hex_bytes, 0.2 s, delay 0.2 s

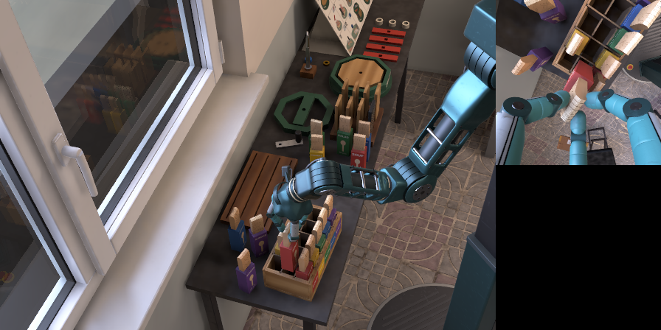R -10 1271 949, -8 100 2, 92 8 -39, 18, tips 0 -19 152, 14 8 150, -13 8 151. Base. Camera 1527, -7 73 68, 100 9 0

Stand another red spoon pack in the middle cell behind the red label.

800802821800800800FB8800800800800800800800800800800800800
